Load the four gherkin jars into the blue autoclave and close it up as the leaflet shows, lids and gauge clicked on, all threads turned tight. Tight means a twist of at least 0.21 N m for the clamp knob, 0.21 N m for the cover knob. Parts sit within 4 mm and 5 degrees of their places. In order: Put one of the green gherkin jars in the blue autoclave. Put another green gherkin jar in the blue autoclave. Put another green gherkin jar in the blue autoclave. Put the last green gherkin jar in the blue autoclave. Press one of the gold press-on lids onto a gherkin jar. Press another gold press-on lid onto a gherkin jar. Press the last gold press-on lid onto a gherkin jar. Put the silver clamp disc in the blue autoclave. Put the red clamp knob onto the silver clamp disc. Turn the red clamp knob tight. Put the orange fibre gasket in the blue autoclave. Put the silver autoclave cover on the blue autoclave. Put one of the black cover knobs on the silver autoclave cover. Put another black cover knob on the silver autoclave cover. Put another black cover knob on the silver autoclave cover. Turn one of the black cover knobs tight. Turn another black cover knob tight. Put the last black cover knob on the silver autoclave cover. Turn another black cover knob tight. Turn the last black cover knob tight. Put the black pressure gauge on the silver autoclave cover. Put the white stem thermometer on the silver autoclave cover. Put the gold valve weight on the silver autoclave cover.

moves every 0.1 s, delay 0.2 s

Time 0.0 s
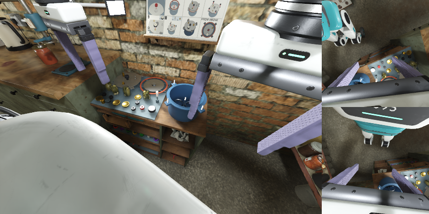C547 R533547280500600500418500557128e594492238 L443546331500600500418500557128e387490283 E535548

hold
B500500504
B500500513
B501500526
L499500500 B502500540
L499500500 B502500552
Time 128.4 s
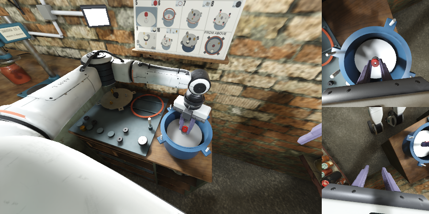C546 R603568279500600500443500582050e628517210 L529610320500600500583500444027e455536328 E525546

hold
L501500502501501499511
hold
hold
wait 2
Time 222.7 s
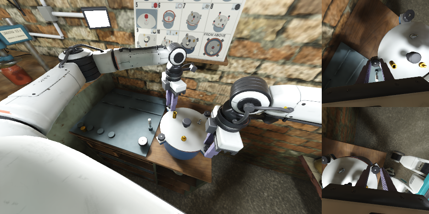C546 R545599292500600500477500403039e608521253 L513600349500600500543500410038e441534329 E525546

R500500500500455500500 L500499500500454500500
R500500500500445500500 L501500500500444500500
R500500500500443500500 L500500500500443500500e499499500
R500500500500443500500 L500500500500443500500
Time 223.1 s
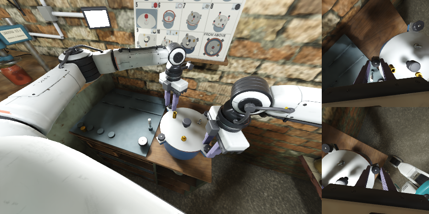C546 R545599292500600500522500402039e609523253 L513600349500600500579500438038e440534329 E525546

R500501500500443500500e500501500 L500500500500443500500
R500501500500443500500 L500500500499443500500
R500500500500443500500 L500500500499443500500e499498500
R500500500500443500500 L500500500500443500500
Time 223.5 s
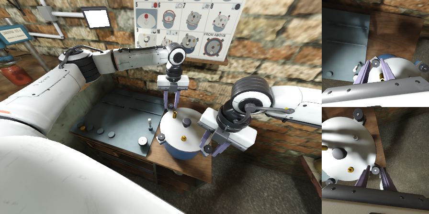C546 R545599292500600500583500444039e609524253 L513600349500600500600500508038e441534329 E525546

R500500500500443499500 L500500500500443500500
R500500500500443499500 L500500500500443500500
R499500500500442500500 L500500500500443500500e501498501
R500500500499443500500e500500500 L500500499499443500500
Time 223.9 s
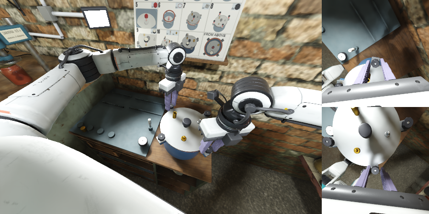C546 R545599292501600501593499536039e609525254 L513600349500600500550500587038e440535329 E525546

R500500500499443500500 L500500500499443500500
R500500500500443500500 L500500501500443500500
R500500500500443500500 L500500500500443500500
R500500500500443500500 L500500499499443500500e499499500
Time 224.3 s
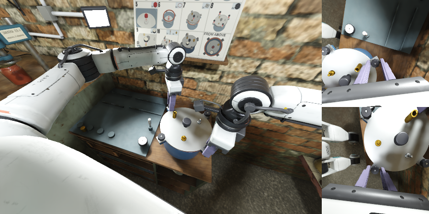C546 R545599292500600500534500594039e609526253 L513599349500600500467500595038e440534329 E525546

R500500500500443500500 L500500500499443500500
R500500500500443500500 L500500501500443500500
R500500500500443499500 L500500500500443500500e499500500
R500500500500443499500 L500500500500443500500
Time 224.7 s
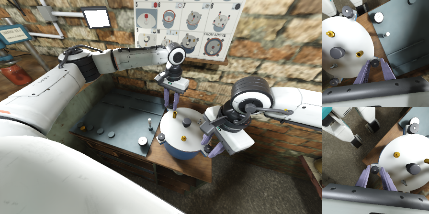C546 R545599292500600501451499587039e609528253 L513599349500600500407500537038e441534329 E525546

R500500500499446500477e500499500 L500500500499447500477
R500500500499466500500 L500500500499466500500
hold
hold
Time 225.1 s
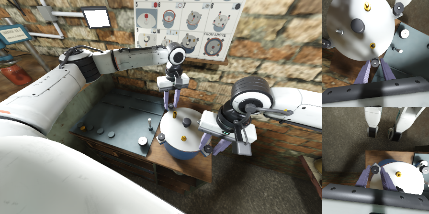C546 R545599292500600500404500526039e609528253 L513599349500600500408500460038e441534329 E525546

L500500499500500500500
hold
hold
hold
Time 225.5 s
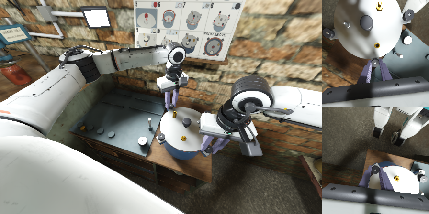C546 R545599292500600500403500523028e609528253 L513599349500600500410500456027e441534329 E525546

R500500500501524500500 L500500499501524500500
R499500500501547500500 L500500499501548500500e499497500
R499500500501556500500 L500501499501557500500
R499500500501557500500 L499501499501558500500
R499500500501557500500 L499501499501558500500
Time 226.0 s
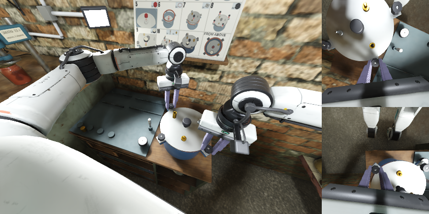C546 R545599292501600500422500563028e609527253 L513600349500600500400500499027e441534329 E525546

R499500501501557500500 L499501499501558500500e498498500
R499500501501557500500e499494500 L498501499501558499500
R499500501501557500500 L498501499501558499500
R499500501501557500500 L498501500500558500500
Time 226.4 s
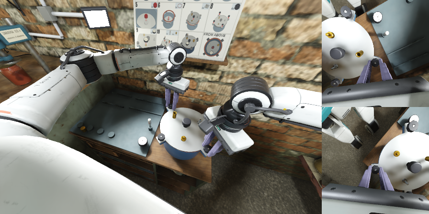C546 R545599292500600500496500600028e609526253 L513600349500600500434500575027e441534329 E525546

R499500501501558499500 L497501500500558500500e498499500
R499500501501558499500 L497501500501558500500
R499500502501557499500 L497501501501558500500
R499500502501557499500 L497501501501558500500
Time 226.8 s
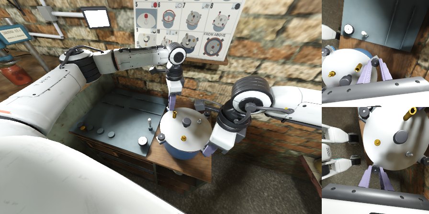C546 R545599292500600499573500568028e609525253 L514600349500600500513500599027e441534329 E525546

R499500502501557499500 L497501502501558500500e497497500
R500500502501557499500 L498501502501558500500
R500500502501557499500 L498501502501558499500
R500500502501557499500e498494501 L498501503501558499500
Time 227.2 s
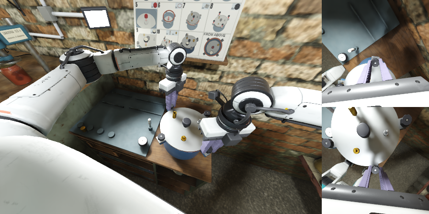C546 R545599292499600500599500489028e609525253 L513600348500600499584500555027e441534329 E525546

R500500502500557499500 L498501503501558499500
R500500502500557499500 L499501503501558499500e497498500
R500500502500558499500 L499501503501557499500
R500500501500558499500 L500501503501557499500
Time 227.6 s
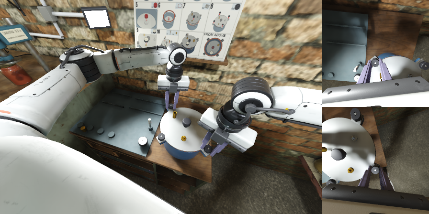C546 R545599292500600500557500418028e609523253 L513600348499600499596501472027e441534329 E525546

R501500501500553499511 L500501502501554499511
R501500501500533500500 L500501502500535498500
R501500501500512500500
hold
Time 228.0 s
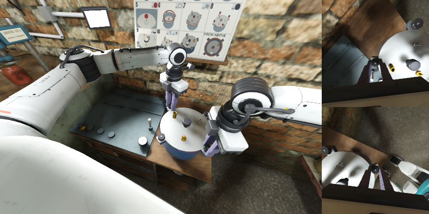C546 R545599292500600500482500402028e609522253 L513600348499600500548500412027e441534329 E525546

hold
L500499500501500500500
R500500500500496499500 L500500500500496500500
R500500500500478499500e500497500 L500500500500476500500e500497501
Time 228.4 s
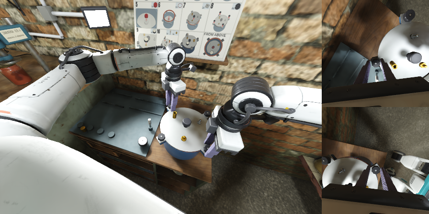C546 R545599292500600500477500403039e609522253 L513600349500600500544500410038e440534329 E525546

R500500500500459500500 L500500500500455500500
R500500499500449500500 L500499500500445500500
R500501500500447500500 L500500500499443500500e501499501
R500501500500447500500 L500501500499443500500
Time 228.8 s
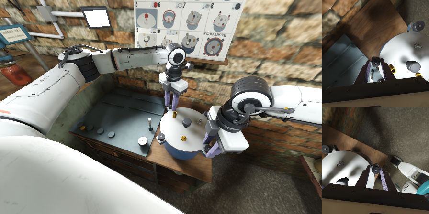C546 R545599292500600500509500400039e608522253 L513600349500600500572500430038e440534329 E525546

R500500500500448500500 L500500500500443500500
R500499500500448500500e499501501 L500500500500443500500
R500500500500447499500 L500500500500443500500
R500501500500447499500 L500500500500443500500e501498501
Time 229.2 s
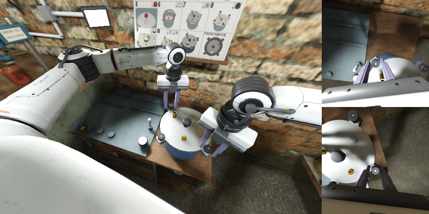C546 R545599292500600500583500444039e609524253 L513600349500600500598500519038e440534329 E525546

R500500500500447500500 L500500500499443500500
R500499500499447500500 L500499500499443500500
R500500500499448500500e499499501 L500500500499443500500
R499501500500448500500 L500501500500443500500
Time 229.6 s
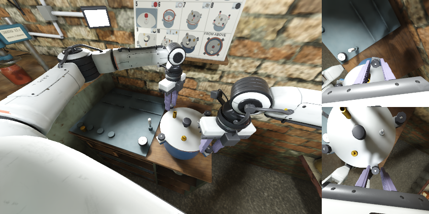C546 R545599292500600501599499510039e609525253 L513599349500600500559500581038e440533329 E525546

R500500500500447500500 L500500500500443500500e501498501
R500500500500447500500 L500500500499443500500
R500500500500448500500 L500500500499443500500
R500500500500448500500 L500500500499443500500
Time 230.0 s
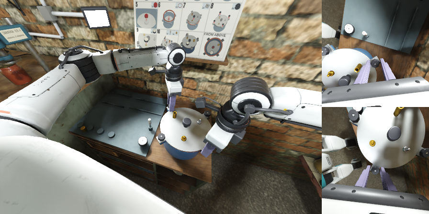C546 R545599292501600500563499578039e609526254 L513600349501600500478500598038e440534329 E525546

R500500500500447500500e500499500 L500500500500443500500e500498500
R500500500499447500500 L500500500500443500500
R500500500500447499500 L500500500500443500500
R500500500500447500500 L500501500499443500500e500500500
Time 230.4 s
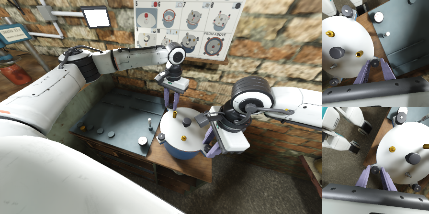C546 R545599292500600501479499598039e609527253 L513600349500600500407500537038e440534329 E525546

R500500500500451500477 L500500500499447500477
R500500500500470500500 L500499500500466500500
R500500500500489499500
hold
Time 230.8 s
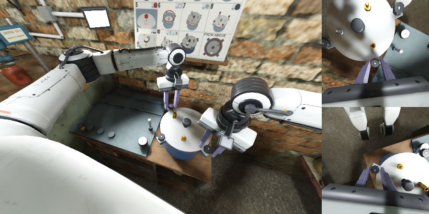C546 R545600292500600501423500563039e609528253 L513600349500600500406500466038e441534329 E525546

hold
hold
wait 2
R500500501500522500500 L500500500500524500500
R500500501500544500500 L500500500500548500500
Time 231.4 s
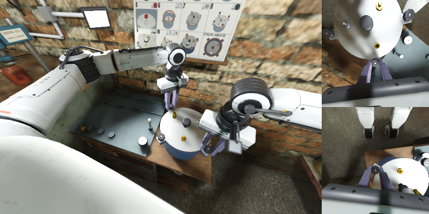C546 R545600292500600500417500555030e609528253 L513600349500600500410500457027e440535329 E525546

R500500501500552500500 L499500500500557500500e498497500
R500500501500553500500 L499500500500558500500
R500500501500553500500e498495501 L499500500500558500500
R500500501501553500500 L499500500500558500500
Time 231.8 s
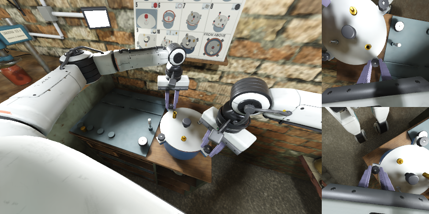C546 R545600292500600500463500593030e609528254 L513600349500600500402500522027e441534329 E525546

R500500501501553500500 L498500500501558500500
R500500501501553500500 L498501500501558500500e498499500
R500500501501553500500 L498501500501558500500
R500500501501553500500 L498501500501559500500
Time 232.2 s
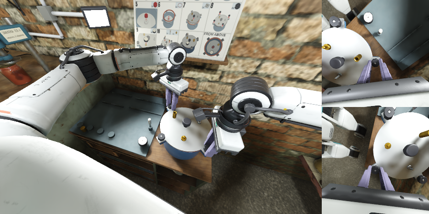C546 R545599292500600500530500595030e609526254 L513600349500600500445500583027e441534329 E525546

R500500501501552500500 L498501501501559500500e498498500
R500500501501552500500 L498501501501558500500
R500500501501552500500 L498501501501558499500
R500500501501552500500e500494499 L498501501501558499500
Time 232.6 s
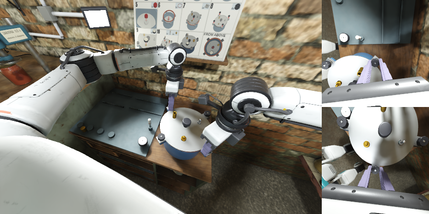C546 R545600292500600500593500537030e609526254 L513600349500600499539501592027e441534329 E525546

R500500501501552499500 L498501502501558499500
R500500501501551499500 L498501502501556499500e496498500
R500500501501545499500 L499501502501548499500
R500500501500539500500 L499500502501540499500
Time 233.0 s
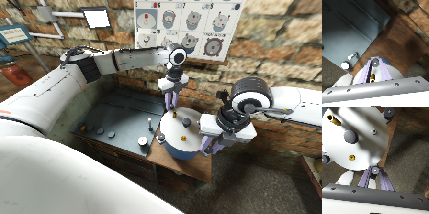C546 R545600292500600500592500461030e609524253 L513600348500600499595501530027e441534329 E525546

R499500500500537500500 L499500502501537499500
R499500500500534500500 L499500502501534499500
R500500500500497500500 L500500500500497500500
hold
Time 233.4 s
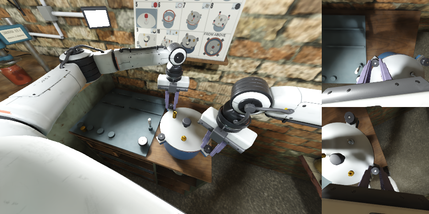C546 R545600292501600500556500417028e608523253 L513600348500600500596500473028e441534329 E525546

hold
hold
hold
R499500500500510500500
R499499500499521501500
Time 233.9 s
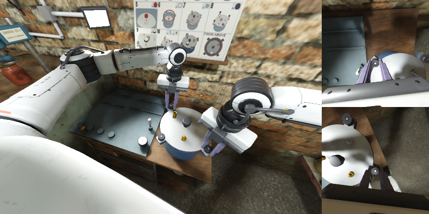C546 R545600292500600500563500422028e609524253 L513600348500600500598500479027e441535329 E525546

R499499500499527501500
R499499500500526500500
R499499500500518500500
R500500500500496500500 L500500500500500500500
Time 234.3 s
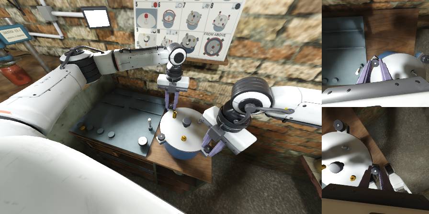C546 R545600292500600500540500408028e609524253 L513600348500600500598500480027e441535329 E525546

hold
hold
hold
hold
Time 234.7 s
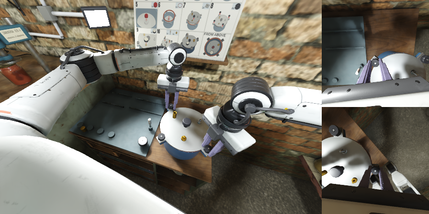C546 R545600292500600500538500407028e609524253 L513600348500600500598500480027e441535329 E525546

R500500500500497500511 L500500500500500500511
hold
hold
hold
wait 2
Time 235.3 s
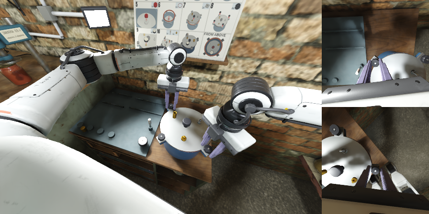C546 R545600292500600500539500408039e609524253 L513600348500600500598500480027e441535329 E525546

R501497500500500500540 L499497499
R503487500500500500540 L497484498500497500500
R510476500500500500520 L493473494500492500529
R526471499 L481476483500480500500
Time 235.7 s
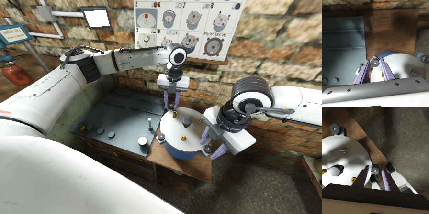C546 R546598292500600500540500408071e609523253 L513599348499600500598500480038e440533329 E525546

R541471499 L469488472500468500500
R548471499 L462500466500460500500
R551471499 L459509462499456500500e455501489
R552471499 L457515461499455500500
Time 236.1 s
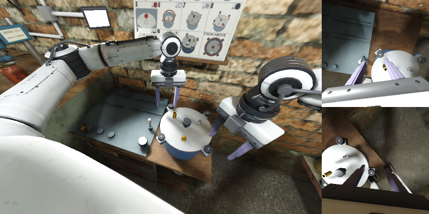C546 R559586292500600500540500408080e617518241 L503591340500600501599500516067e427532327 E525546

R550472499 L458520462499455501500
R543478499 L461531464499458501500
R533486500 L465543469499463500500
R520498500 L475552478499474500500
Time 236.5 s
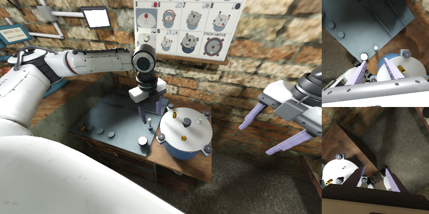C546 R578575292500600500540500408080e622517231 L488596325501600501574499568067e412533322 E525546

R510507500 L486552487499485501500
R504509500 L494540494499494501500
R502505500 L498526498e501505500
R500502500 L500514500e501501501
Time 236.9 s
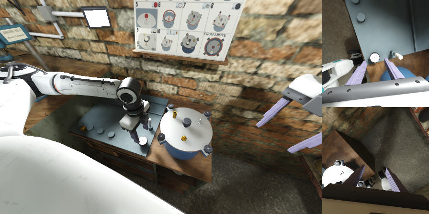C546 R588573291500600500540500408080e624518226 L476619315500600500540500592067e402543316 E525546

L500506501
L500502500
hold
hold
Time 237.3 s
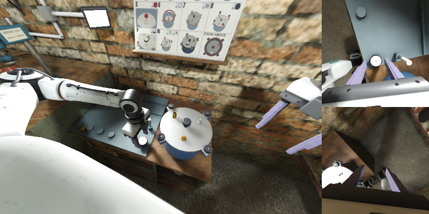C546 R588574291500600500540500408080e624518226 L476624315500600500540500592067e402543316 E525546

L501509501
L502517501500500499500
L501517501
L501511501
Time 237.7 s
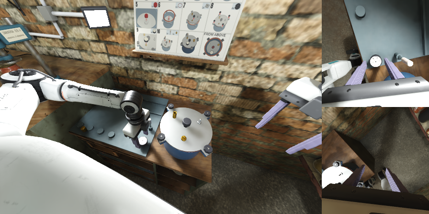C546 R588574291500600500540500408080e624518226 L476628315500600500540500592067e403545316 E525546

L500507500
L500504500
L500502500
hold
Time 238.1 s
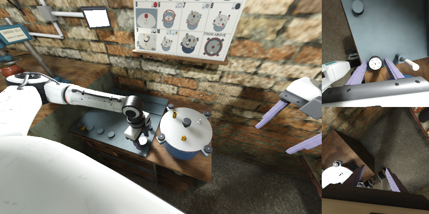C546 R588574291500600500540500408080e624518226 L477632315501600500540500592067e403546316 E525546

hold
hold
hold
L500500500500500500468
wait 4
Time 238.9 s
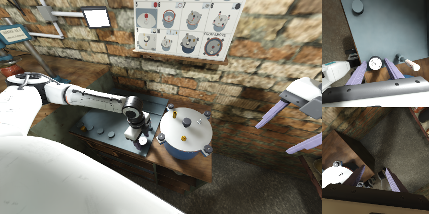C546 R588574291500600500540500408080e624518226 L477632315501600500540500592067e403547316 E525546

hold
L500495500
L500486500
L500473500
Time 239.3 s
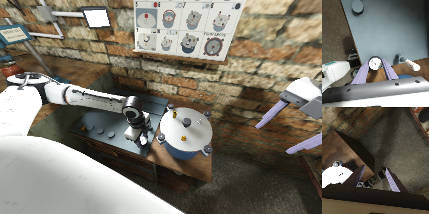C546 R588574291500600500540500408080e624518226 L477631315501600500540500592048e403546316 E525546

L500461500
L501451500
L503443500
L510440498e510476508
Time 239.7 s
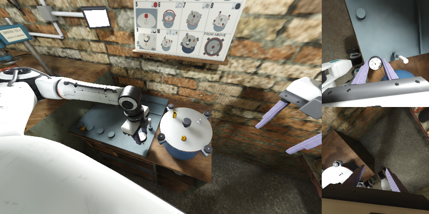C546 R588574291500600500540500408080e624518226 L477615315501600500540499592048e401541316 E525546

Re500500500 L522443495e524476515
L534449492499499501500e537477520
Re500498499 L543457490
L550465488
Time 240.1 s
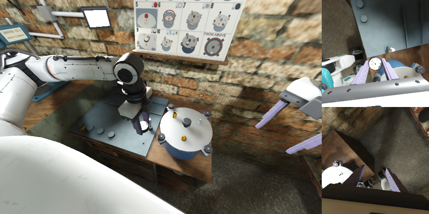C546 R588574291500600500540500408080e624518227 L483593314501600500539499592048e406533319 E525546

L556474487
L558484486500499499500
L558492486
L548504489
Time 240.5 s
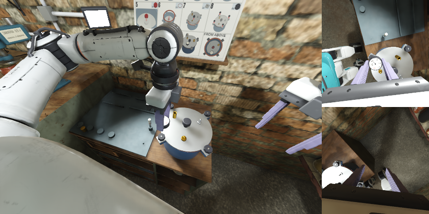C546 R588574291500600500540500408080e624517226 L505580309499600500539501592048e430524327 E525546

L532520493
L517528497
L506525499
L501516500
